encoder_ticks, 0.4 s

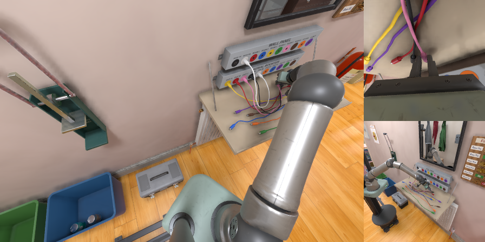R joints -14 54 -20 67 46 34 -46, 815 86 909, 54 20 -82, -34 94 0, 13. Torso joints 480. Camera -12 190 1476, 42 31 -85, 59 -81 0
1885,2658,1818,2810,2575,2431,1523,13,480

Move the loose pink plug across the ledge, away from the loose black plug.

1849,2635,1729,2834,2552,2424,1675,0,480
